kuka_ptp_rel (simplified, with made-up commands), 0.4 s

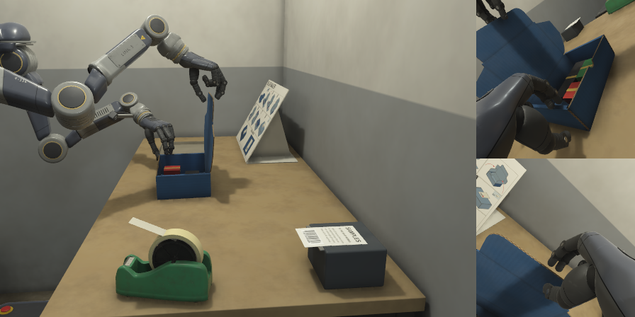R joints -3 76 -37 59 19 -81 28, 696 -6 275, 19 2 -98, 97 12 19, 26, tips 15 26 124, 24 67 125, 6 67 125, -10 40 66, -22 39 59. L joints 4 19 10 94 49 -79 -56, 538 134 73, 28 -31 -91, -62 67 -42, 44, tips 15 -17 124, 24 -75 125, 7 -75 125, -10 -40 66, -22 -39 59. Torso joints 530. Base. Camera 671 -1208 422, 8 96 -27, 100 -9 -1

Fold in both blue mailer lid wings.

R: PTP_REL {A1 0.25, A2 -1.27, A3 -0.31, A4 0.74, A5 -0.64, A6 0.78, A7 0.39}
R: GRIP(26.4)
L: PTP_REL {A1 -0.04, A2 -0.34, A3 0.01, A4 -0.80, A5 0.21, A6 0.73, A7 -0.80}
L: GRIP(4.7)
L: SET_thumb({thumb_x 2.0, thumb_y -24.9, thumb_z -6.2})
L: SET_index({index_x -1.2, index_y 13.1, index_z -2.2})
L: SET_middle({middle_x -0.8, middle_y 11.0, middle_z -3.5})
L: SET_ring({ring_x 0.0, ring_y 0.0, ring_z -3.2})
L: SET_little({little_x 0.8, little_y 0.0, little_z -2.7})
